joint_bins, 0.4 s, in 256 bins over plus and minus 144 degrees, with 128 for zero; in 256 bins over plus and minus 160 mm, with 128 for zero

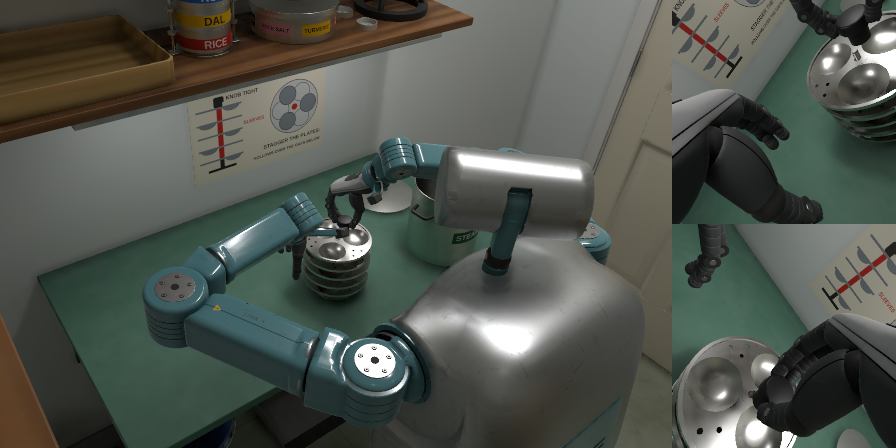R joints 91 34 -72 109 58 -82 53, 542 -87 207, -1 0 -100, 94 33 -1, 27, tips 15 25 124, 21 67 125, 5 68 125. L joints 103 37 -90 117 60 -74 65, 511 79 192, 0 1 -100, -94 34 0, 70, tips 15 -5 124, 21 -89 126, 4 -89 125. Torso joints 249. Base. Camera -269 620 1042, 60 -51 -62, -61 -79 6

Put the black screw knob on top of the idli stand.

128 127 128 126 128 128 127 34 128 128 128 128 128 128 128 128 128 128 128 128 128 128 128 128 185 128 128 128 128 128 128 128 128 128 128 128 128 128
